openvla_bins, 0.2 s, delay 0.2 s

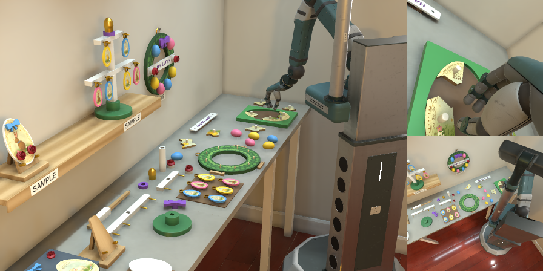R 328 -138 2841, -2 90 43, -62 -35 70, 18, tips 15 31 124, 24 63 125, 6 64 125. Base. Camera 1046, 1 -92 -39

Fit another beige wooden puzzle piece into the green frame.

142 121 146 155 133 150 47 128 128 128 128 128 128 128 128 128 128 128 128
